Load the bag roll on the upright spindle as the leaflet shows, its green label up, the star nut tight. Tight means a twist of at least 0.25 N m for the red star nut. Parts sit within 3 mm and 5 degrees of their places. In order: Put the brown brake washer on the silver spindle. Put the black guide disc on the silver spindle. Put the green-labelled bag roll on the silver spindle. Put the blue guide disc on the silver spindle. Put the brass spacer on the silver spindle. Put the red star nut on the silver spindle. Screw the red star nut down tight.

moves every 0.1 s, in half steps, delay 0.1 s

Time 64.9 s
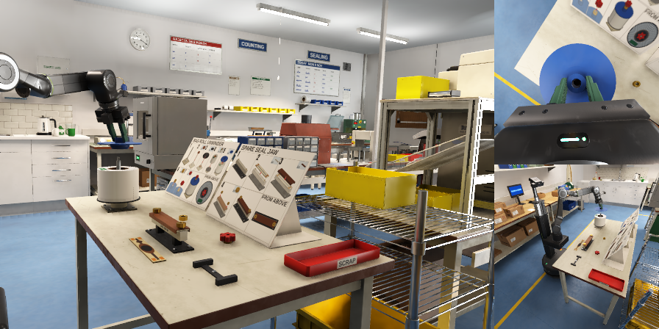C507 R378528608511591541596500473035e332477500

R497518499
hold
hold
hold
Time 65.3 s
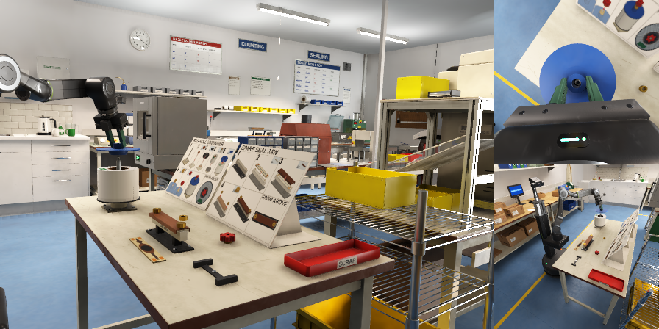C507 R377532609511590541597500474035e332477500

hold
hold
R501498496
R502498495
R502498495
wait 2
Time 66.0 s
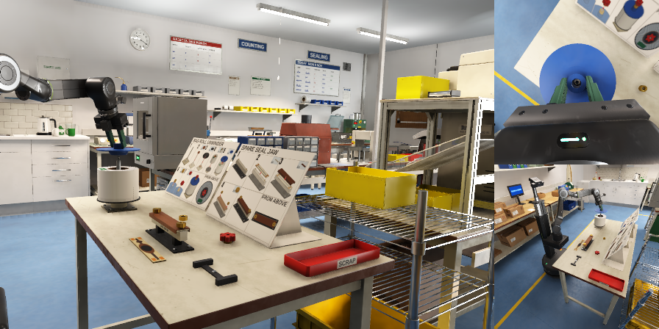C507 R378532609511590541597500474035e332477500

R499510496
R498522494501500502500
R499526496
R501526497
R501530497
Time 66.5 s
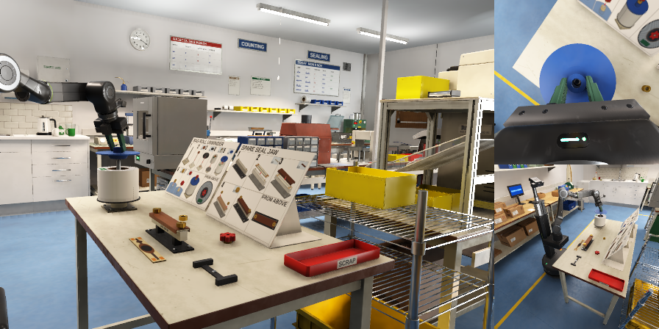C507 R378537608510590542597501474035e332477500

R501534496
R499538496
R499540496
R501532496
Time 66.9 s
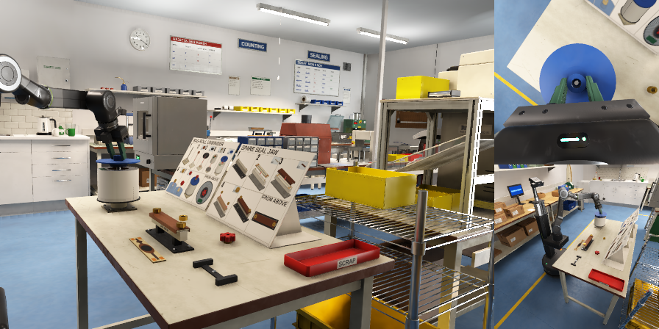C507 R378545608510590542597501474035e332478501

R501520496
R499508496
hold
hold
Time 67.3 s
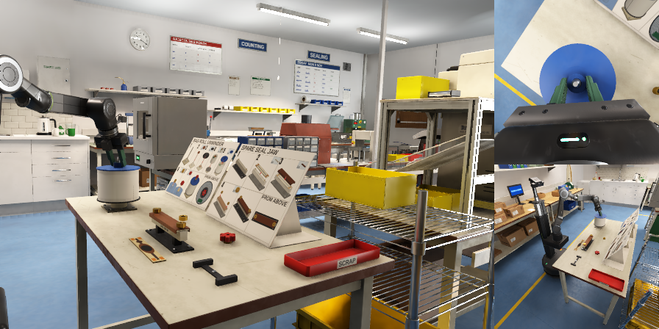C507 R378550608511590542597500474035e332478502

R501498496500500500523
hold
hold
hold
R499498498
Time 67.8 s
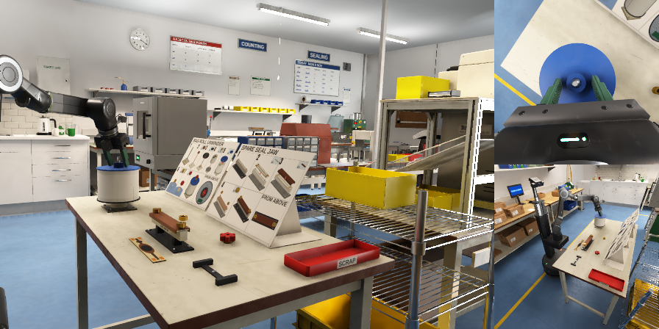C507 R378550608511590541597500474058e332478501

hold
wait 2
R499474492
R499450484
R501438466500504500500
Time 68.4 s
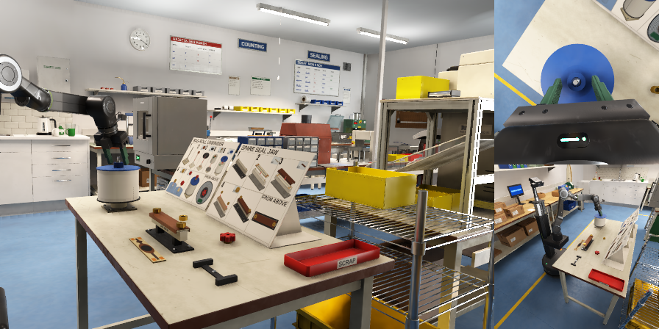C507 R378544607511590542597500474058e332477499

R512444449500506500500
R537470436500510500500
R563504430500516500500
R577530435498520501500
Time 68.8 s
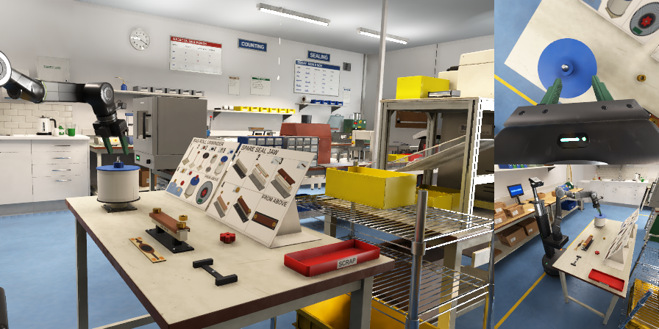C507 R385538594514590541594501467058e331475490

R584540442498520501500
R589548451500520500500
R591550456500522500500
R590552461499522498500
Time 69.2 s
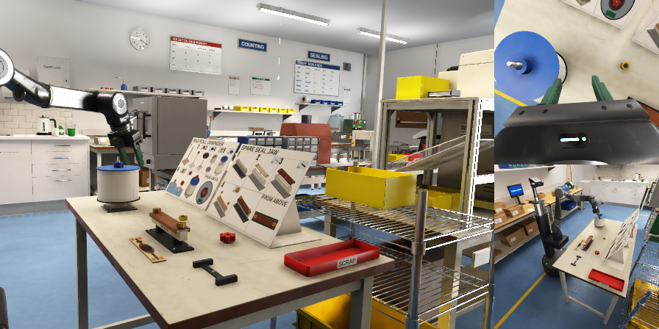C507 R405549583519591538588501452058e336475490

R589556463499520498500
R588558466499518498500
R586560468500518500500
R585562471500518500500
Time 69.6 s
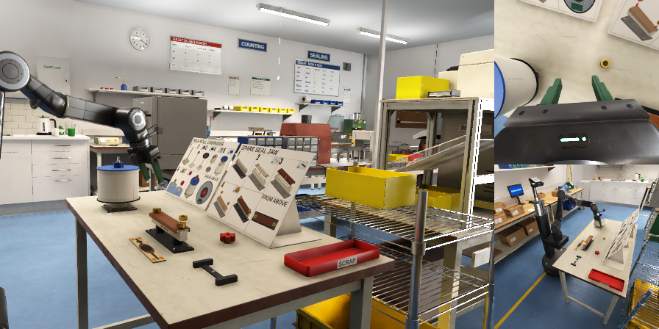C507 R424562575524591534580501440058e345478496

R582566474499516498500
R574570481499512498500
R563568487499510498500
R542556494499508498500
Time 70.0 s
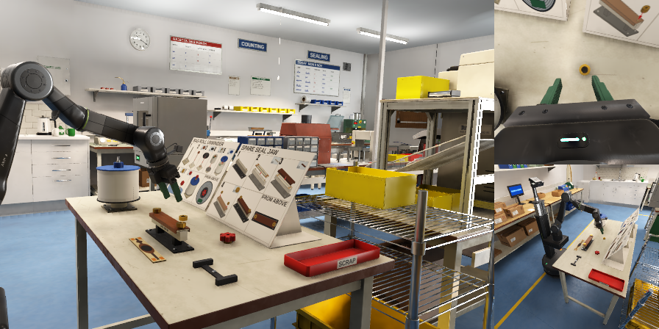C507 R441577571528591531574500432058e356484503

R523540500
R509520501
R502504499500500500500
R497498499
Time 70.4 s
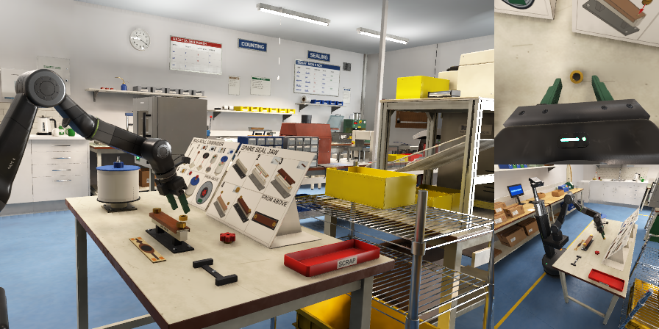C507 R444583571529591530573500431058e360486506

hold
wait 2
R498498501
hold
hold
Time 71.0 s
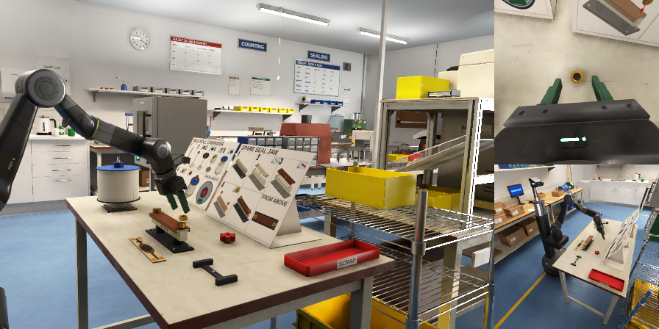C507 R444583572529591530573500431058e360486506

R497498499
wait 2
R506514506
R515530512
R511534509
R503524503502500499500
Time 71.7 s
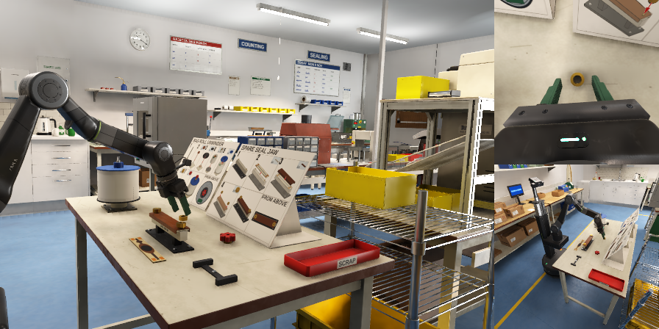C507 R446587573529591530573500431058e363489509

R497512499
hold
hold
R499498498500500500460
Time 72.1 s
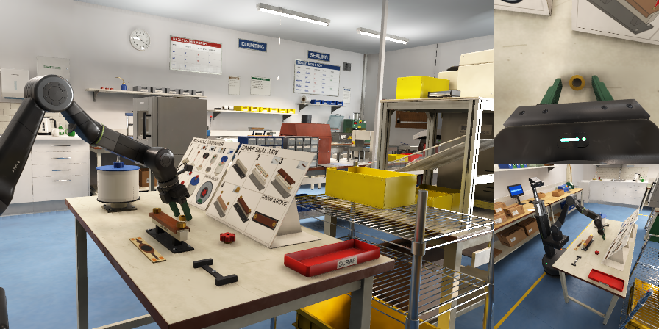C507 R446590574529591531573500431058e363489510

R499500498500500500460
R499500498500500500460
hold
R500498500500500500460
R500498500500500500490
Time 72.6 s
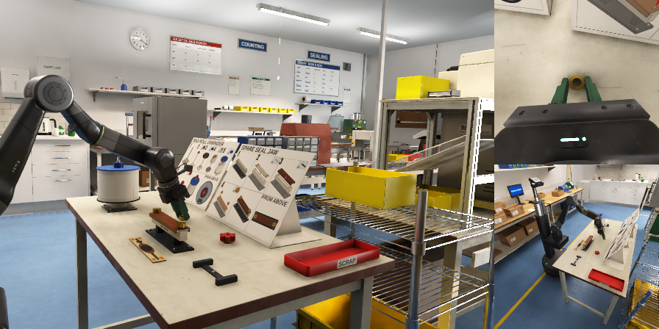C507 R446590573529591531573500431029e364489510

R497498499500500500490
R497498499500500500490
hold
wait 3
R499476498
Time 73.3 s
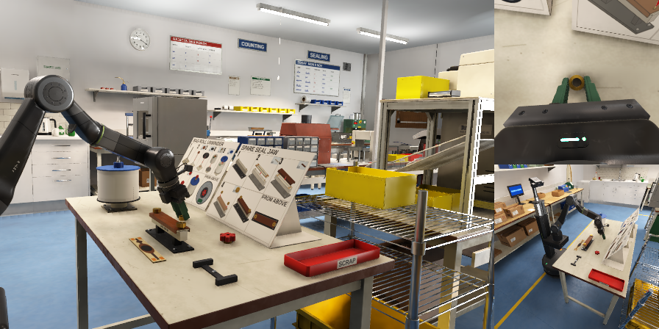C507 R446590574528591531573500431029e364489510

R496452499
R481430506500496500500
R465420516500492500500
R451418523500490500500
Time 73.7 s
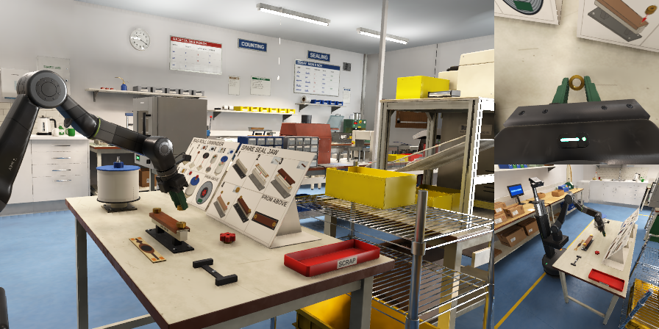C507 R442577576528591531575500433029e358485506

R440422529500488500500
R433428533500488500500
R429432535500486500500
R428436535500484500500
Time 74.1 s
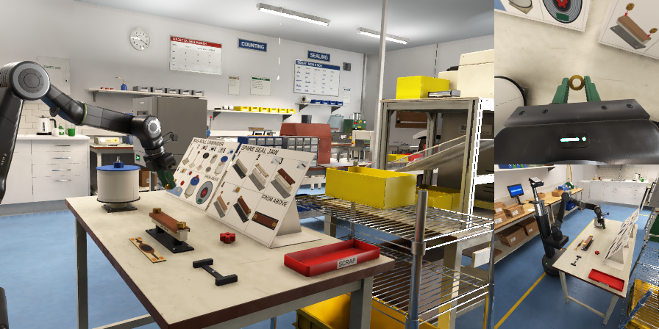C507 R428561583525591534581500441029e349481502

R425440534500484500500
R423444535501484502500
R422444537503484501500
R422446537502484499500
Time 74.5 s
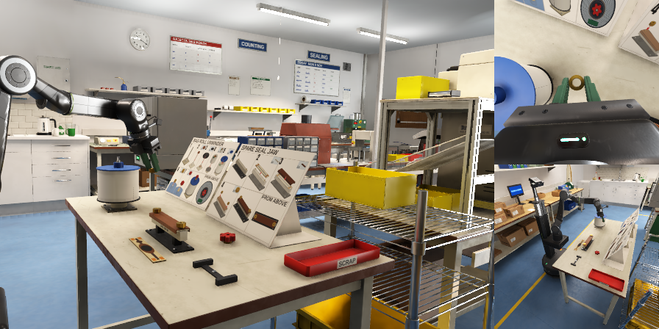C507 R411548591521591537587500451029e341478499

R420446538500482500500
R420448538500482500500
R420450538500482500500
R418456539501482502500
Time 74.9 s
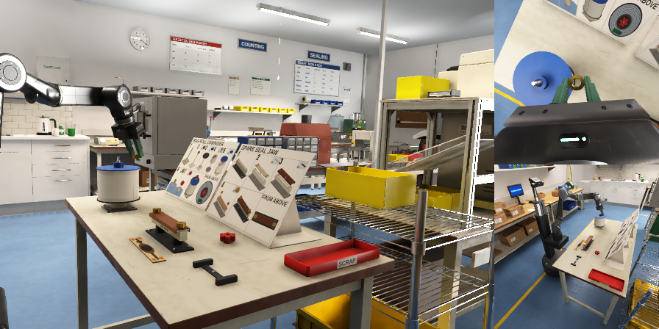C507 R394537600516591539593499463029e336477499

R420464538501482502500
R433482532500486500500
R449502524500490500500
R472520512
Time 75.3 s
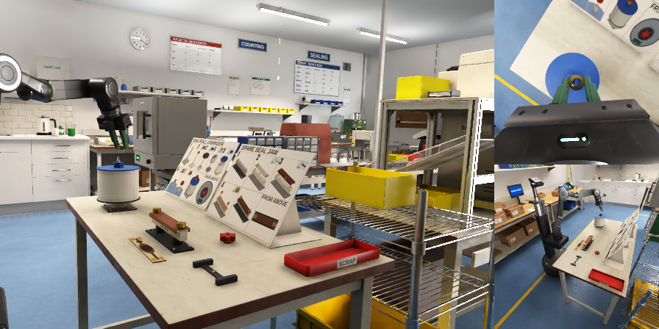C507 R379533608512591540596500473029e332477500

R490526501
R499518498503498501500
hold
hold
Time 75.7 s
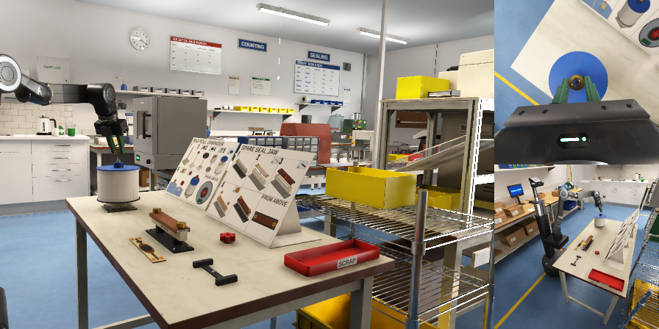C507 R378537609510591541597500475029e332477500

hold
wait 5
R501508496
R500518494497500499500
R498522494
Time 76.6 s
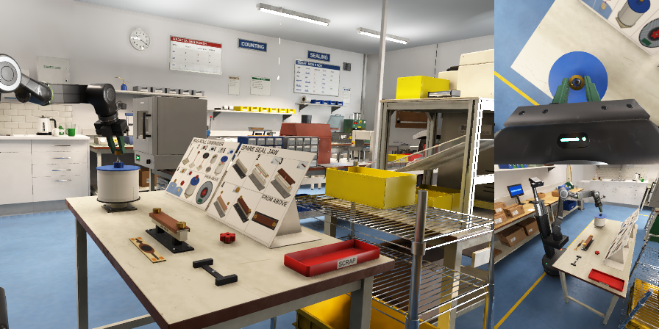C507 R378539608511591541597500474029e332477501

R499524496
R499522498
R499518498
R499510498
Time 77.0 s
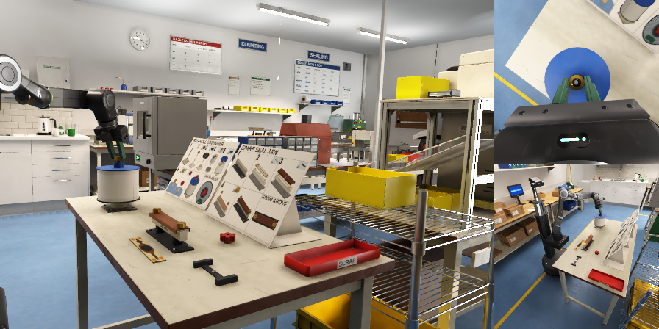C507 R378544608511591540597500474029e332478501

hold
hold
R501498496500500500525
hold
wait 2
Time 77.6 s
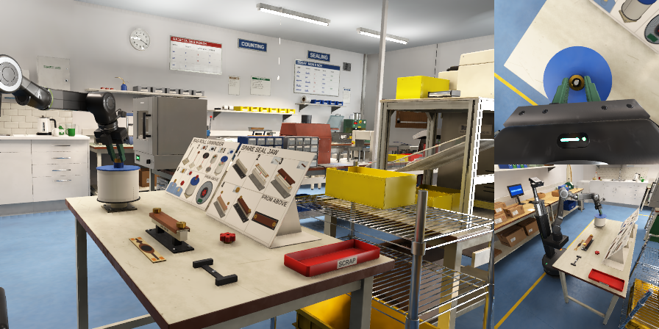C507 R378545608511591540597500475029e332478501

hold
hold
hold
hold
R497476492
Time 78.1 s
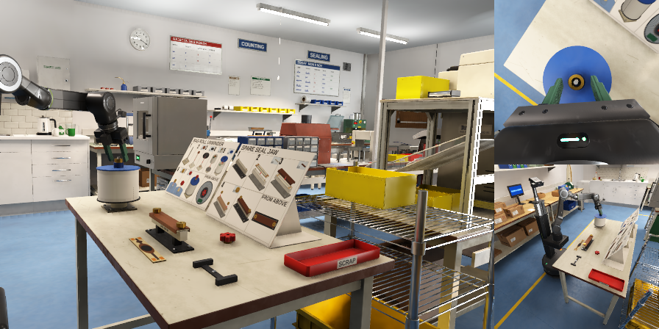C507 R378545608511591540597500474054e332478501

R499452485
R515442470499500498500
R536452456495500498500
R560472441492502496500
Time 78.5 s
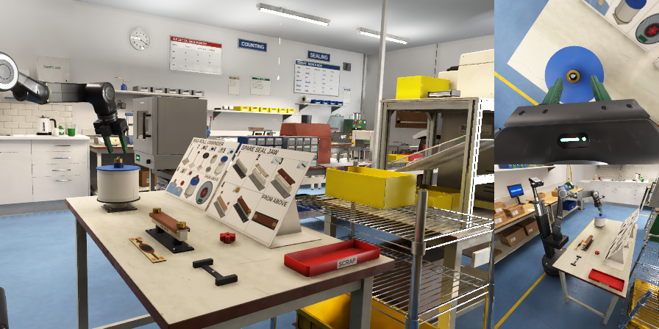C507 R381534602512592538597498474054e332476497

R579492433492502496512
R588506430492502496500
R588514430490500495500
R585518428487498494500
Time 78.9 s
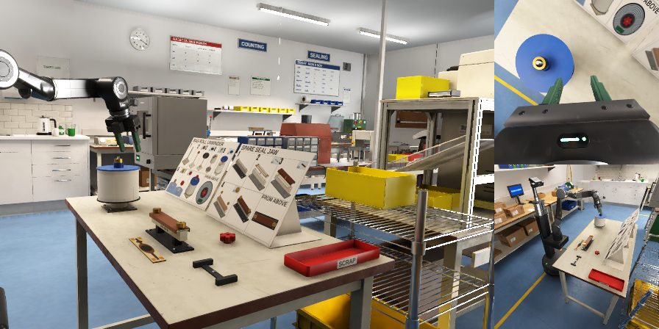C507 R399535587515593532596494474066e336476493

R584520431486498496500
R584522431486498496500
R584524431486496496500
R584524429487494498500
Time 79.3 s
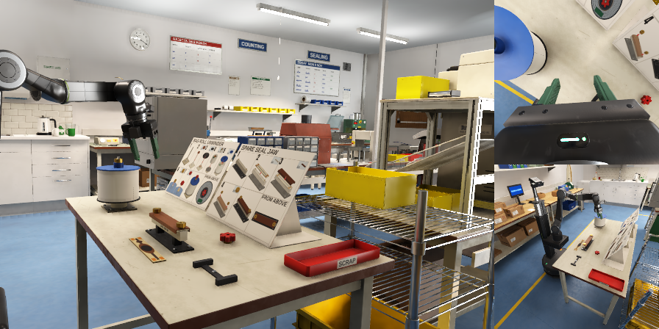C507 R418540572516596523597489477066e342477494

R584526429487492500500
R582528432487492500500
R582526432487492500500
R580526432488492502500
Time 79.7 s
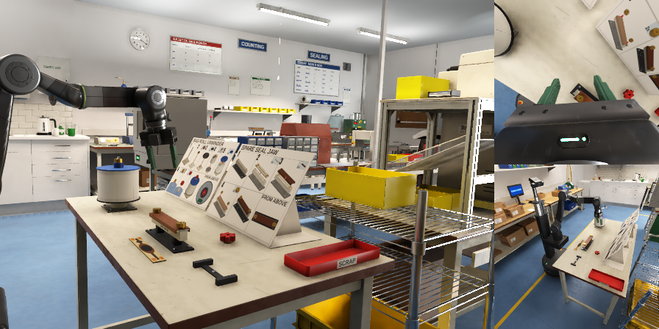C507 R437546557514598515598488485066e352480496

R580530432489490504500
R580532432489490504500
R578532431489492504500
R576532432491492503500
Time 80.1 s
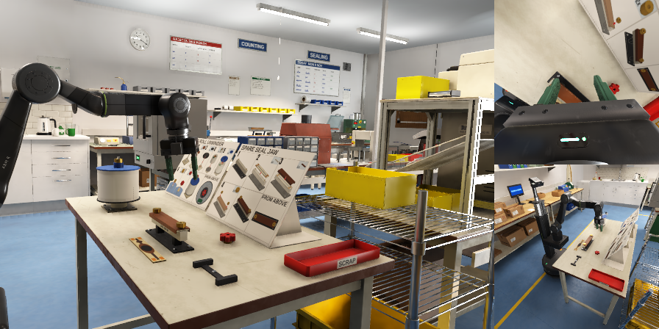C507 R455553542509599508599491493066e366485498

R577534434493490504500
R577538435494490506500
R577542435494492506500
R573546437493494504500
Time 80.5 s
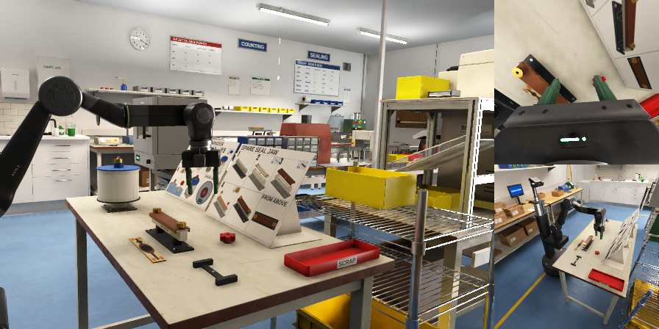C507 R472562527504600504600496500066e381494498

R568552441495494504500
R560560448497494503500
R549566458497496503500
R530556475499496503500
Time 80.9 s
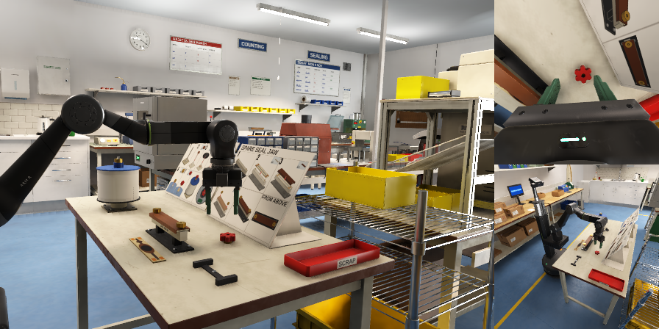C507 R486575516500600501600500505066e395505496

R511542490500496500500
R501520497
R497504499
R497498499500500500500
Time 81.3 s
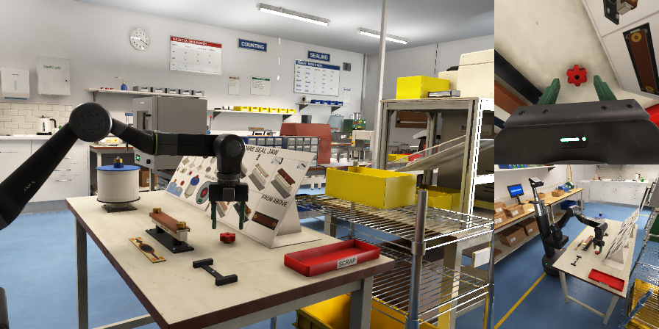C507 R488581514500600501600500507066e397507496

hold
hold
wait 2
R497498503
hold
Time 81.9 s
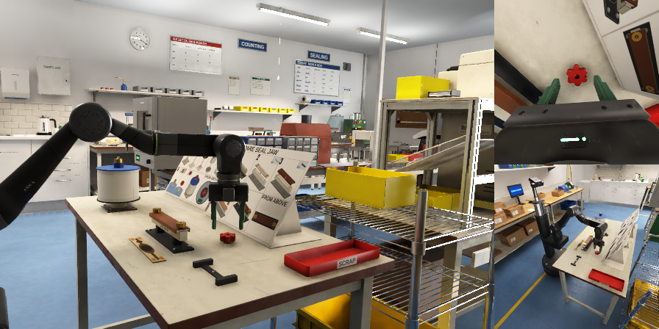C507 R487581514500600501600500507066e398507496

hold
hold
R498510501498502501500
R499524498
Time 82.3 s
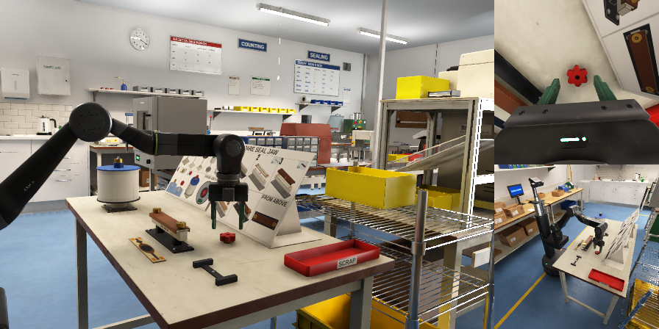C507 R487582514499600500600501506066e398507497

R500532500499502498500
R497532499
R496524501
R498516501
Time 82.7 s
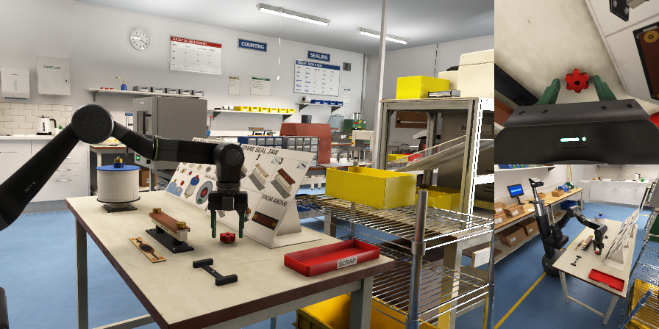C507 R487589514500600500600500505066e399508497

hold
R497500499
R497498499500500500500
hold
R500498500500500500460
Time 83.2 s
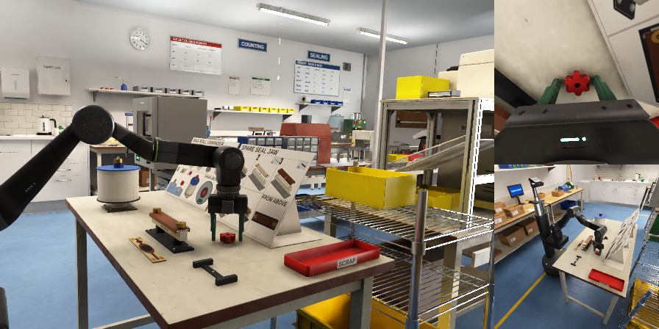C507 R487590514500600500600500505066e399509497

R498498501500500500460
R498498501500500500460
hold
R498498501500500500460
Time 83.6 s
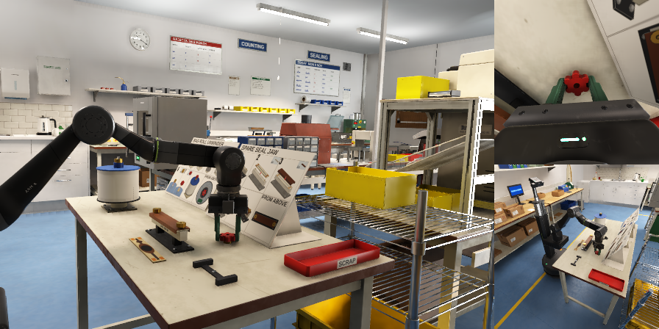C507 R488590514500600500600500505044e399509497

R497498499500500500490
R497498499500500500490
R497498499500500500490
R498498501
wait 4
R496476501500498500500
R493450504500496500500
R478430516499488498500
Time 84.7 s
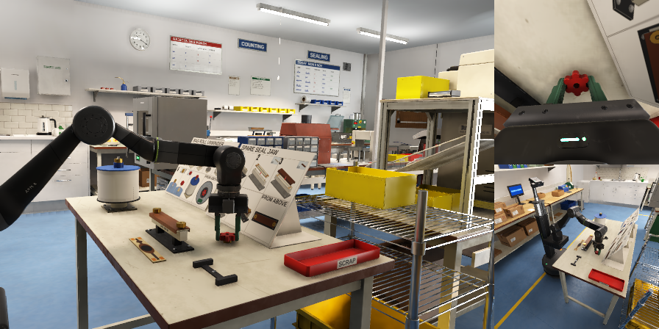C507 R487587515499600500600501506043e398507497

R462424530500480500500
R447424542500476500500
R437432551500472500500
R430440556500466500500
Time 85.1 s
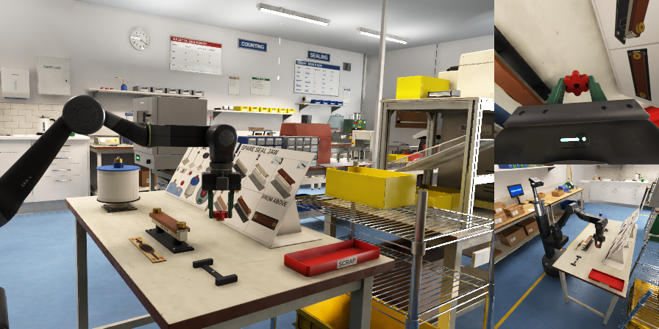C507 R478571522500600500598500522043e388499499

R429446558500464500500
R427452559501462502500
R425454559501460502500
R424458562500458500500
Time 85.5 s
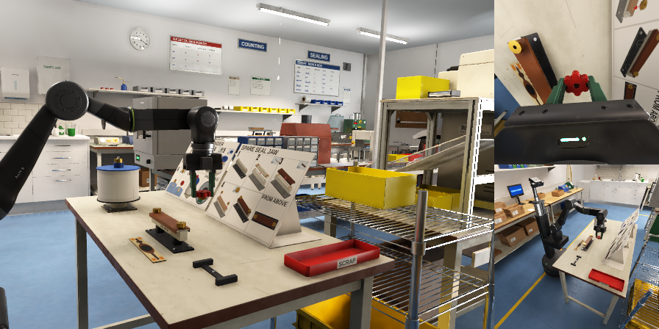C507 R463560535500600500588500548043e376492501

R424460562500458500500
R424460562500456500500
R424462562500454500500
R424464562501454502500
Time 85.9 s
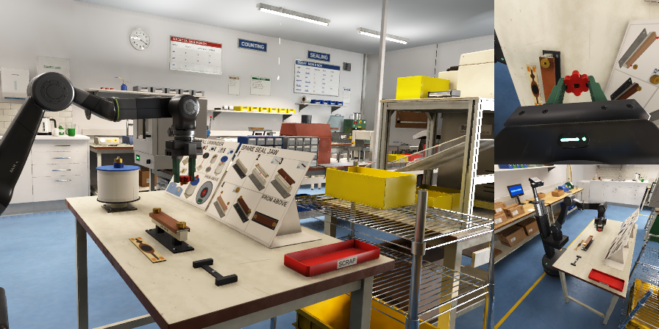C507 R447551549501600499567500575043e364487503

R423464560501454502500
R424464562500454500500
R422466563500454500500
R422468563501454502500
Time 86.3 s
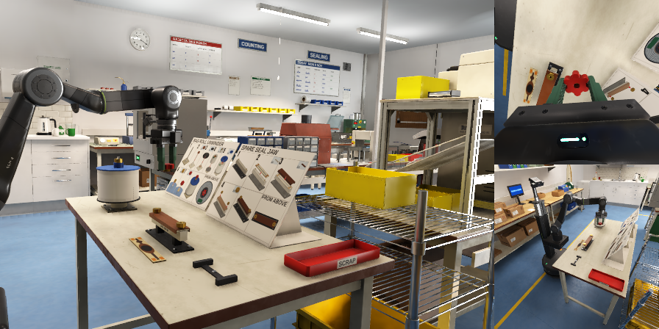C507 R430543563501600499536501593043e356484506

R422468563501454502500
R422470563502454499500
R422472563502454499500
R422470563501456502500
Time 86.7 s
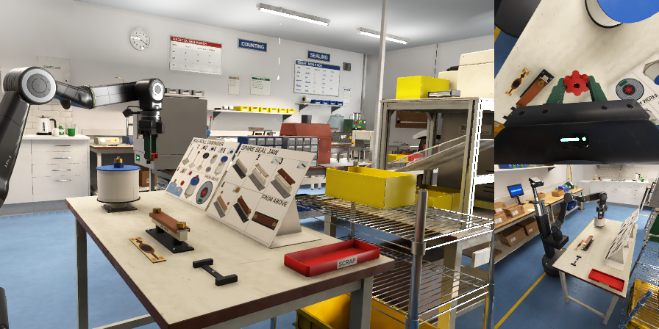C507 R413537578501600499501501600043e349484510

R422472563501456502500
R422476563500458500500
R422478563500460500500
R420484563500462500500
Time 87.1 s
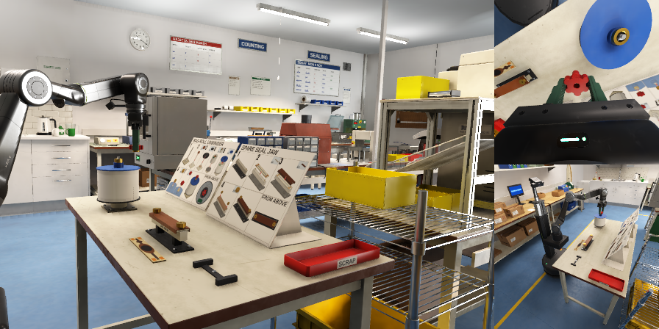C507 R396532592501600499469501595043e344486517

R422490563501464502500
R432506553501470502500
R448522541502478499500
R469532521502486499500
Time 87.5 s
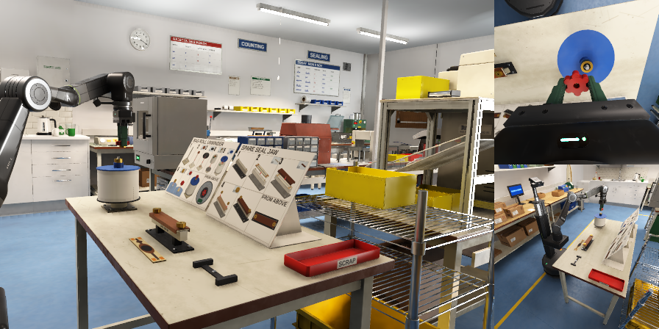C507 R380532606500600499446501584043e339489524

R487532506
R497520499501498502500
hold
hold
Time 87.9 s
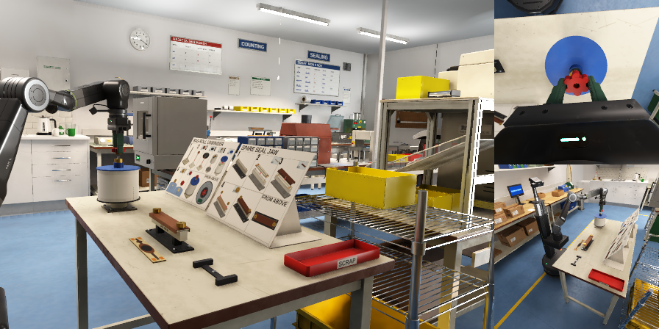C507 R377538608500600499442501581043e338489524

hold
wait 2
R502498495
hold
hold
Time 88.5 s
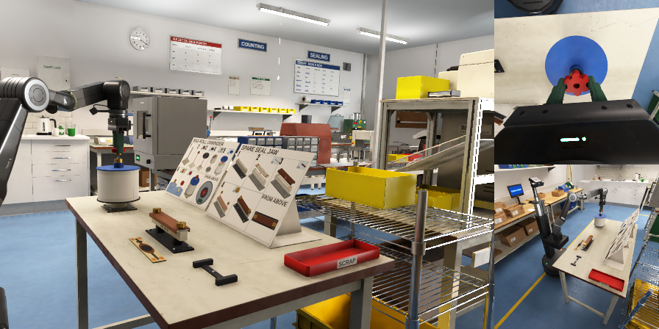C507 R378538608500600499442500581043e338489524

hold
R499502496502500499500
R496508495
R496508495
R499506498
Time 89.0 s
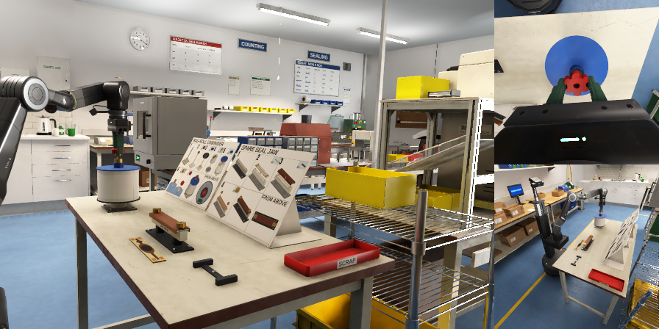C507 R377539607500600500442500581043e338488523

R501504497
R501504497
R499502496
hold
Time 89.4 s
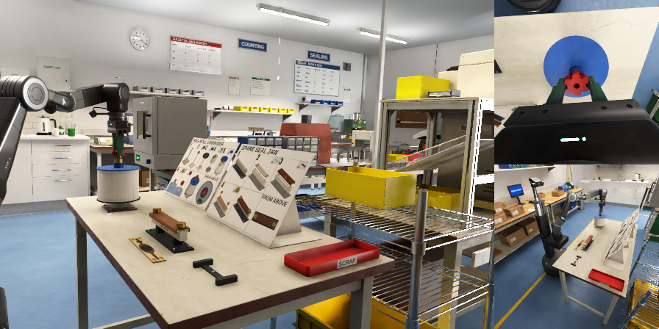C507 R377540608500600501442500581044e338488523

hold
R499500496500534500500
R499500496500572500500
R499500496500590500500
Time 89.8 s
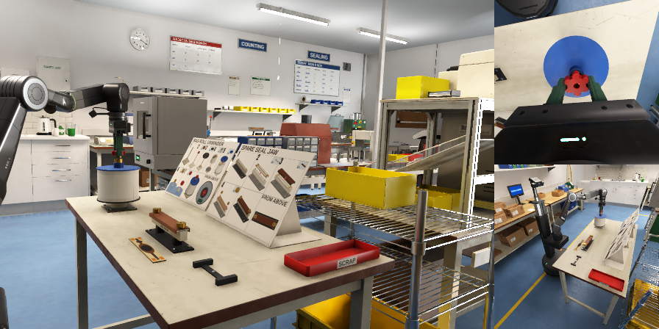C507 R377540608501600500465500594043e338488523

R501500496500598500500
R501500496501602502500
R501500496501604502500
R501500496501604502500
